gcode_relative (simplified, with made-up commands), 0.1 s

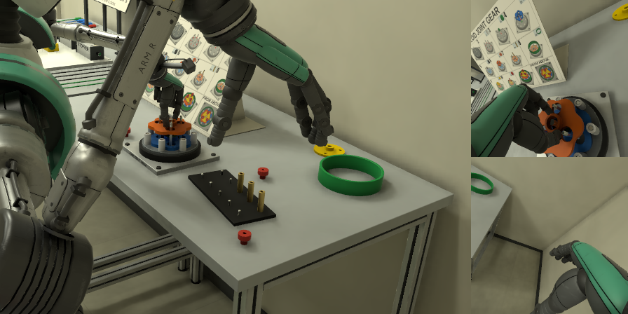R 342 -415 1213, 0 0 -100, 100 0 0, 96, tips 15 -12 123, 21 106 124, 4 106 125, -13 107 122, -28 104 102. L 412 326 944, 0 1 -100, -66 -76 -1, 17, tips 15 -24 124, 15 -68 126, 7 -45 63, -10 -43 56, -22 -42 51. Base. Camera 88 -1000 1469, 32 85 -41, 94 -32 7

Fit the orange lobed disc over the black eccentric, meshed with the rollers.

T2 G91 G1 X0.0 Y0.0 Z0.0 A0.0 B0.0 C0.0 S2.4
